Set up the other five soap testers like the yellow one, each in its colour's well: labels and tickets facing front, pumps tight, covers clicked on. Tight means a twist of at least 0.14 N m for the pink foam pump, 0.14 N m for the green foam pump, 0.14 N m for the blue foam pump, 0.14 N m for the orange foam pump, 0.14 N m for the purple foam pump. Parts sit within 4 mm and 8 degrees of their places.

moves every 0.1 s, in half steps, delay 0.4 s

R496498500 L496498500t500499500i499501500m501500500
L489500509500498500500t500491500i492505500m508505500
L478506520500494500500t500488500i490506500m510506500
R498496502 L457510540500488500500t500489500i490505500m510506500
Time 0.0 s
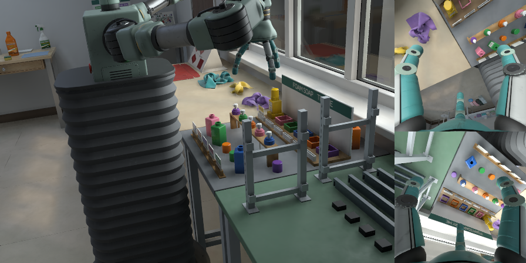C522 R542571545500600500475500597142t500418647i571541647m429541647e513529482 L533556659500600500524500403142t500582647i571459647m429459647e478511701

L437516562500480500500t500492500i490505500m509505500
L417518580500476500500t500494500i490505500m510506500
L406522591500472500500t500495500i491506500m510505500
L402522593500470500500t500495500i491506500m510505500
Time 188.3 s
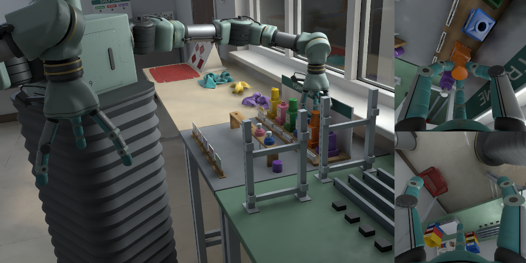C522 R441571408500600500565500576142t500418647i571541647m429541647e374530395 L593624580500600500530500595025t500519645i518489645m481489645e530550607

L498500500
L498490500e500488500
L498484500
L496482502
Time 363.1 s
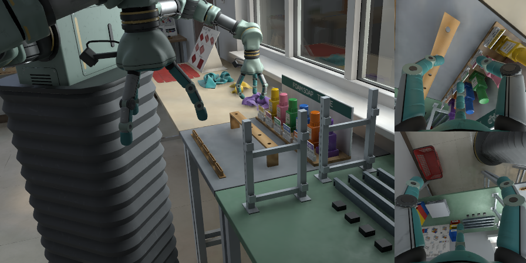C522 R475555407500600500543500590142t500418647i571541647m429541647e414514376 L543615632499600500530500596070t500543647i537479647m463479647e482523644

L482470496
hold
hold
hold
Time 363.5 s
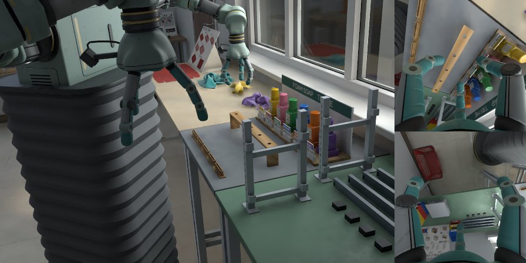C522 R476555407500600500543500590142t500418647i571541647m429541647e415514376 L530599629500600500529500596070t500543647i537479647m463479647e468512649

hold
L496496500
hold
hold
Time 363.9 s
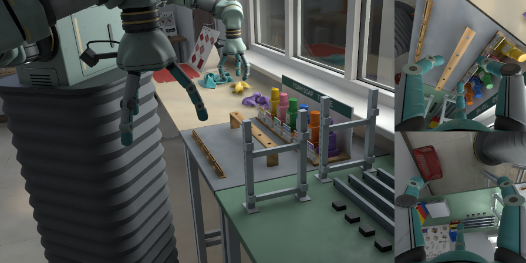C522 R476555407500600500543500590142t500418647i571541647m429541647e415514376 L528595628500600499530501596070t500543647i537479647m463479647e466511650

hold
hold
hold
hold
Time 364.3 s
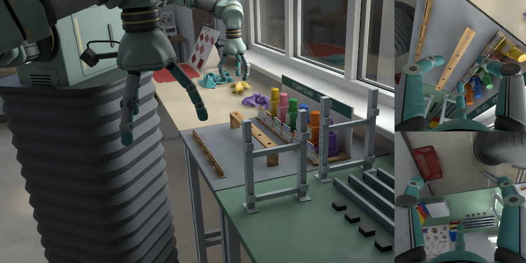C522 R476555407500600500543500590142t500418647i571541647m429541647e415514376 L528595628500600499530501596070t500543647i537479647m463479647e466511650

hold
hold
hold
hold
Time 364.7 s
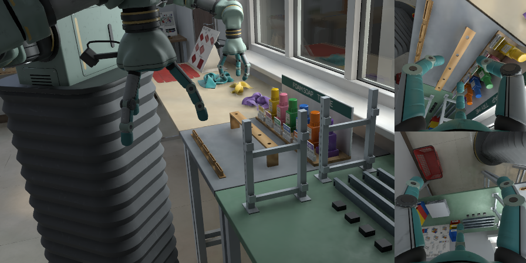C522 R476555407500600500543500590142t500418647i571541647m429541647e415514376 L528595628500600499530501596070t500543647i537479647m463479647e466511650

hold
hold
hold
hold
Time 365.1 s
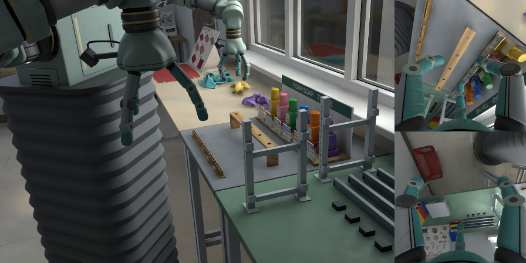C522 R476555407500600500543500590142t500418647i571541647m429541647e415514376 L528595628500600499530501596070t500543647i537479647m463479647e466511650

done
